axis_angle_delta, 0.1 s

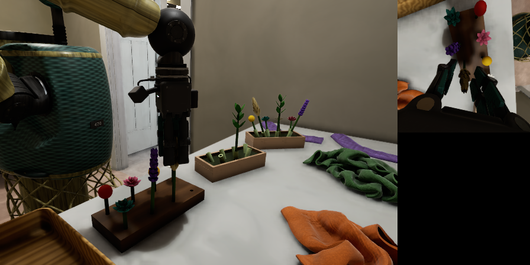R 685 -213 149, 0 0 -100, -73 68 -1, 41. Camera 945 -607 334, -43 85 -29, 89 46 2

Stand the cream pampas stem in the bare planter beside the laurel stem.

position: 0.0 0.1 -0.8; rotation: 0.42 -0.89 -0.18 0.1
